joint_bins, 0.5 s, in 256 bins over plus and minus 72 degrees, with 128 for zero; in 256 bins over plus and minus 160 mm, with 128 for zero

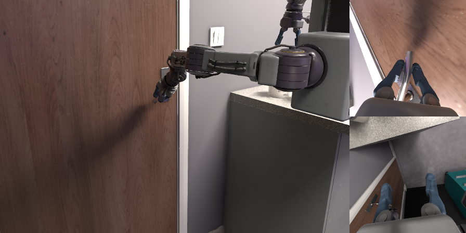R joints 162 28 53 109 70 -57 71, 325 -165 1190, 6 7 -100, -100 -4 -6, 72. L joints 91 23 77 54 41 16 55, 651 211 975, 73 1 -69, 61 44 65, 14. Torso joints 746. Base. Camera -447 940 1332, 76 -56 -32, -59 -80 0

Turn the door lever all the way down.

128 128 128 128 128 128 128 255 125 129 130 129 124 126 130 0 128 128 128 128
